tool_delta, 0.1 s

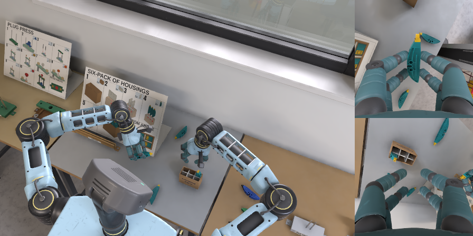R 78 1079 709, -21 96 17, -98 -20 -4, 22, tips 19 -19 131, 19 19 131, -19 18 131, -19 -18 131. L -130 1131 752, 28 93 -22, 1 -23 -97, 16, tips 19 16 130, 19 -16 131, -19 -15 131, -19 16 131. Base. Camera 1290, 2 77 64, 100 -2 0

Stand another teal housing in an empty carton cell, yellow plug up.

R510542452484481458501t500499499i500500500m500500500r500500500 L559539468487522543485t500494498i500511496m500513495r500487495 B500500500
